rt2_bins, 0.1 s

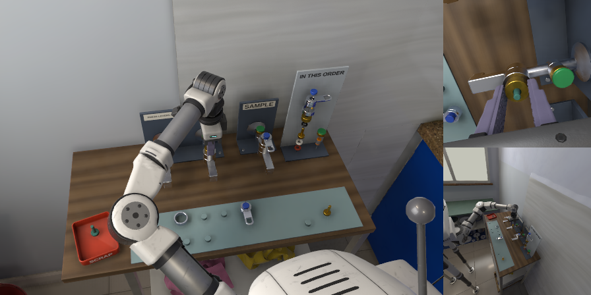R 767 -60 111, 1 -1 -100, 99 -15 1, 28. Base. Camera 115 164 924, 60 -24 -76, -34 -94 3

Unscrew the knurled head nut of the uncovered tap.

0 128 128 128 127 128 171 255 128 128 128
